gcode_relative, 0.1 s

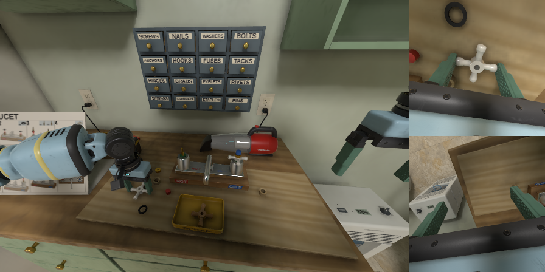R 425 -302 244, -1 0 -100, 0 100 0, 110. L 470 284 25, 1 1 -100, 0 100 1, 67. Base. Head 7 32. Camera 188 11 454, 84 11 -54, 12 -99 0

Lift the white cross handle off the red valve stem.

T2 G91 G1 X0.3 Y-0.1 Z-0.8 A0.0 B0.0 C0.0 S81.1
